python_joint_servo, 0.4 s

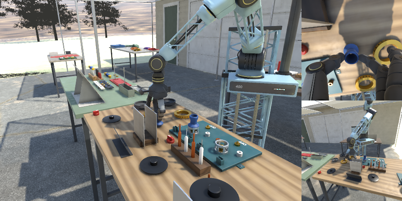R joints 10 45 -48 110 43 45 62, 482 -453 930, -4 -3 -100, -80 -59 5, 36, tips 0 -31 175, 30 101 174, 0 28 177, -30 98 175. Torso joints 534. Base. Camera 1430 -121 1362, -88 -34 -33, -36 93 -3
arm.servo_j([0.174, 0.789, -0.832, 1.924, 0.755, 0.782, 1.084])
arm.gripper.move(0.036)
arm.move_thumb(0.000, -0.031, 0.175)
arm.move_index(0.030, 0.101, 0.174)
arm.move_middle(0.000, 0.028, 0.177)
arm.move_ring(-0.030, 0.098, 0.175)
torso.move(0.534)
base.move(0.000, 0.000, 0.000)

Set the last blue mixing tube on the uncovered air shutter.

arm.servo_j([0.000, 0.680, -0.958, 1.937, 0.654, 0.889, 1.220])
arm.gripper.move(0.021)
arm.move_thumb(0.000, -0.018, 0.172)
arm.move_index(0.030, 0.096, 0.176)
arm.move_middle(0.000, 0.007, 0.171)
arm.move_ring(-0.030, 0.096, 0.176)
